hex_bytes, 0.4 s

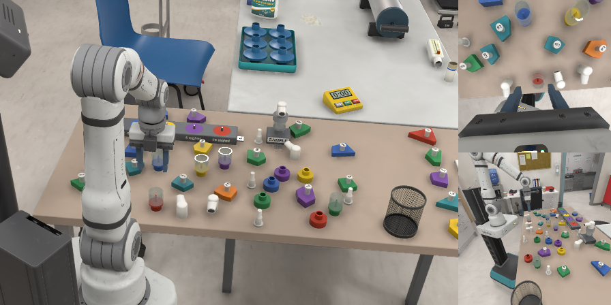R -149 975 1294, 0 100 1, 100 0 -7, 55. Base. Camera 1109, 3 58 81, 100 -5 0

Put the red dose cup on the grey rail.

7768088B5800800800810800800800
